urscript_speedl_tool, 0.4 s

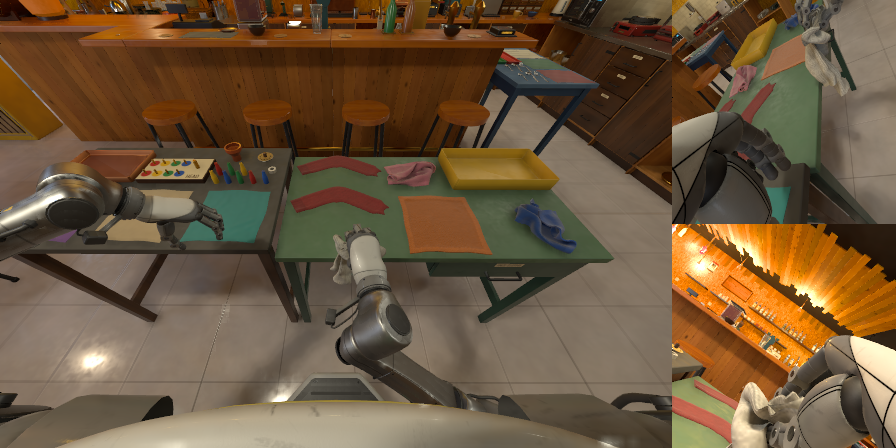R 42 466 325, -7 71 70, -7 -71 70, 4, tips 17 43 134, 25 61 135, 6 64 135, -11 58 132. L -341 458 330, 0 100 0, -87 0 -50, 69, tips 12 -8 134, 25 -94 135, 7 -93 135, -11 -94 131. Base. Head 0 50. Camera 1458, 0 77 64, 100 0 0

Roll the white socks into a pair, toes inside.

speedl(in_tool([0.000, 0.000, 0.000, 0.00, 0.00, 0.00]), a=5) # right
rq_move(255) # right
set_thumb([0.000, 0.000, 0.000]) # right
set_index([0.000, 0.000, 0.000]) # right
set_middle([0.000, 0.000, 0.000]) # right
set_ring([0.000, -0.003, 0.000]) # right
speedl(in_tool([0.000, 0.000, 0.000, 0.00, 0.00, 0.00]), a=5) # left
rq_move(85) # left
set_thumb([0.000, 0.000, 0.000]) # left
set_index([0.000, 0.000, 0.000]) # left
set_middle([0.000, 0.000, 0.000]) # left
set_ring([0.000, 0.000, 0.000]) # left
set_base([0.000, 0.000, 0.000])
set_head([0.00, 0.00])
